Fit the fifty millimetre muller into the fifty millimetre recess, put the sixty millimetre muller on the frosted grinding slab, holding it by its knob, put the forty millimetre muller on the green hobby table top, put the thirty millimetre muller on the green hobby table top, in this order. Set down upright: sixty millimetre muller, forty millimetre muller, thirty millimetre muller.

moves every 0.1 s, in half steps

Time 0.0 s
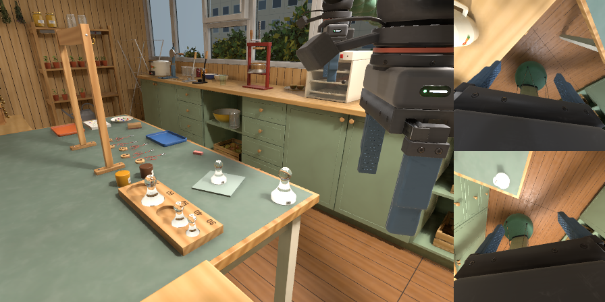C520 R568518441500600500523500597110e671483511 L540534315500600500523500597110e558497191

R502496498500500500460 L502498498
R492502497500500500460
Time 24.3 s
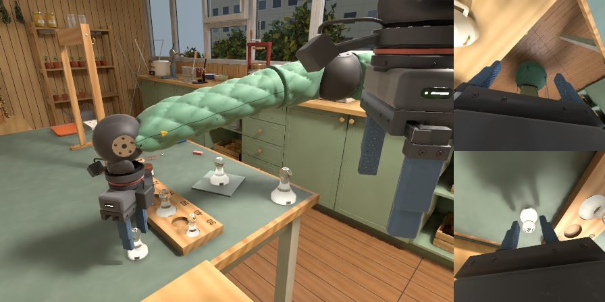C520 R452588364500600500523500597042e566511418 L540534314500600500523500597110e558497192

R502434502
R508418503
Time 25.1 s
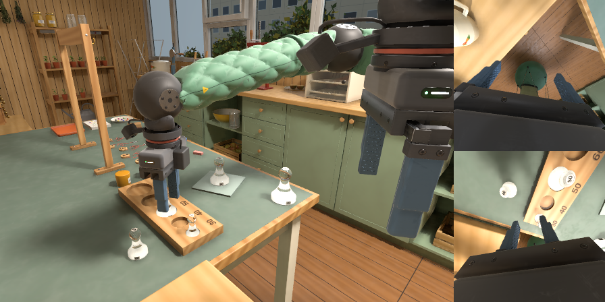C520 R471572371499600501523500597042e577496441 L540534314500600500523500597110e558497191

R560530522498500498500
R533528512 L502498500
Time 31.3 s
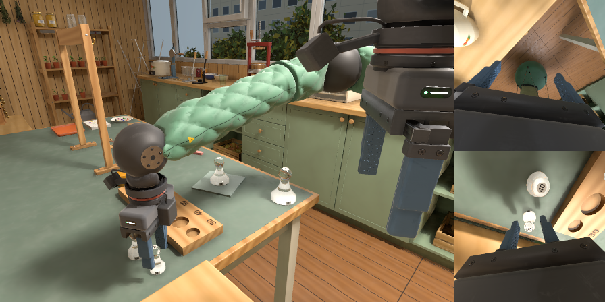C520 R465590353500600500523500597042e568508423 L540534314500600500523500597110e558497192

hold
hold
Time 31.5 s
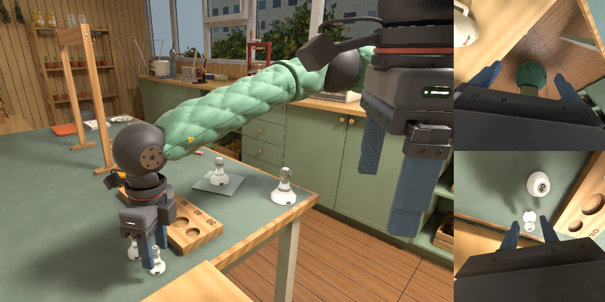C520 R465590353500600500523500597042e568508423 L540534314500600500523500597110e558497192

R504482502
R504464502
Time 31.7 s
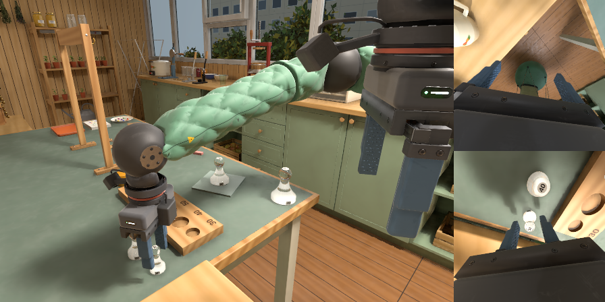C520 R465589353500600500523500597042e568507423 L540534314500600500523500597110e558497192

R502438502
R502422500
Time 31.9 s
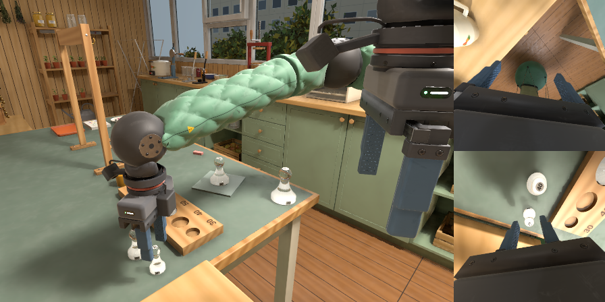C520 R465584353500600500523500597042e569504424 L540534314500600500523500597110e558497192

R502412500
R504416501
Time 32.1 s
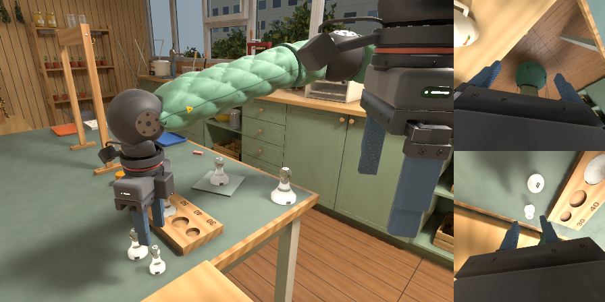C520 R465575353499600500523500597042e569500424 L540534314500600500523500597110e558497192

R504438502
R502456502
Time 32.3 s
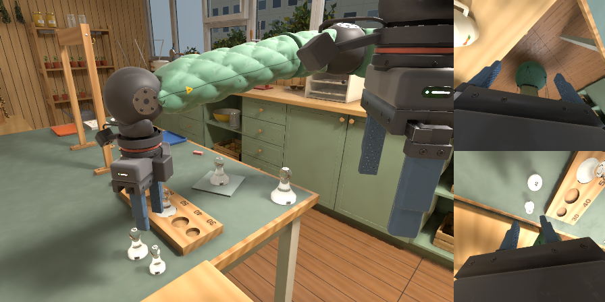C520 R465568353499600500523500597042e570497424 L540534314500600500523500597110e558497192

R502478500
R502490500
